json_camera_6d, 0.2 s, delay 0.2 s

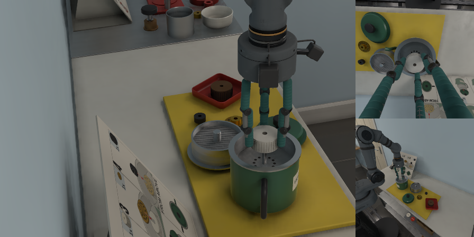R 163 29 1111, 6 82 56, 82 28 -50, 51. Base. Camera 815, -6 -83 -56
{"arm": {"position": [0.163, 0.029, 1.111], "rotation": [0.566, -0.494, 0.660, 0.822, 0.279, -0.496], "gripper": 0.051}, "base": [0.000, 0.000, 0.000]}

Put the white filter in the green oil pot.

{"arm": {"position": [0.164, 0.035, 1.116], "rotation": [0.565, -0.494, 0.661, 0.823, 0.280, -0.494], "gripper": 0.042}, "base": [0.000, 0.000, 0.000]}
